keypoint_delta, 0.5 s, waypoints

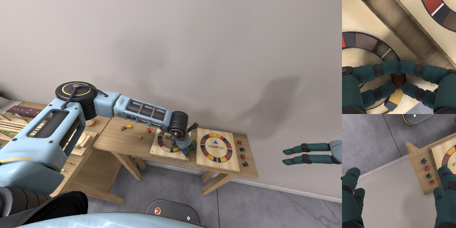R 407 342 95, -1 100 0, -82 -1 57, 112, tips 19 -66 131, 19 66 131, -19 66 131, -19 -66 131. L 60 529 260, 16 98 12, 56 0 -83, 0, tips 18 6 109, 19 -7 109, -19 -12 109, -19 12 109. Base. Camera 550, 0 75 66, 100 0 0

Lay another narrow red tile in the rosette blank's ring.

R500500500500499500500499500t500500500i500500500m500500500r500500500 L498503499499500497501500498t500500499i500502499m500503498r500496498 B500500500
